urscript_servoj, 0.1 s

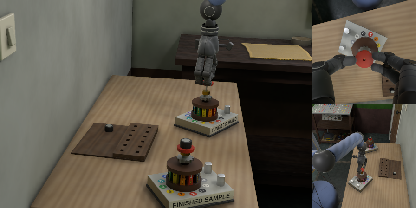R joints 125 38 -119 121 -73 21 98, 646 -194 171, -2 -3 -100, 33 94 -4, 35, tips 0 -29 159, 15 27 160, -15 28 160. Torso joints 565. Base. Camera 789 1602 718, 2 -94 -33, -100 -3 4
servoj([2.1867, 0.6553, -2.0751, 2.1074, -1.2783, 0.3698, 1.7066])
rq_move(197)
set_thumb([0.000, -0.029, 0.159])
set_index([0.015, 0.027, 0.160])
set_middle([-0.015, 0.028, 0.160])
set_torso([0.565])
set_base([0.000, 0.000, 0.0000])

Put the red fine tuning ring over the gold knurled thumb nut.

servoj([2.2058, 0.6207, -2.1203, 2.0971, -1.2584, 0.3878, 1.7106])
rq_move(222)
set_thumb([0.000, -0.025, 0.157])
set_index([0.015, 0.024, 0.158])
set_middle([-0.015, 0.023, 0.158])
set_base([0.000, 0.000, -0.0001])
